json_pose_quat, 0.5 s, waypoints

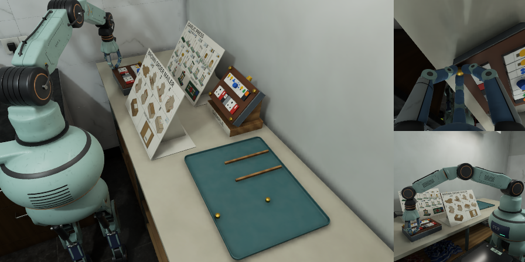R 620 -280 65, 1 -1 -100, -79 -62 0, 10, tips 0 -12 146, 12 6 146, -10 7 146. Base. Camera -887 -254 792, 73 -25 -64, -32 -95 0
{"arm": {"position": [0.620, -0.280, 0.065], "rotation": [0.003, 0.899, -0.438, 0.005], "gripper": 0.010, "thumb": [0.000, -0.012, 0.146], "index": [0.012, 0.006, 0.146], "middle": [-0.010, 0.007, 0.146]}, "base": [0.000, 0.000, 0.000]}

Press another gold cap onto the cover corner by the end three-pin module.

{"arm": {"position": [0.620, -0.280, 0.063], "rotation": [0.003, 0.899, -0.438, 0.007], "gripper": 0.000, "thumb": [0.000, -0.001, 0.140], "index": [-0.003, -0.002, 0.138], "middle": [0.004, -0.002, 0.138]}}
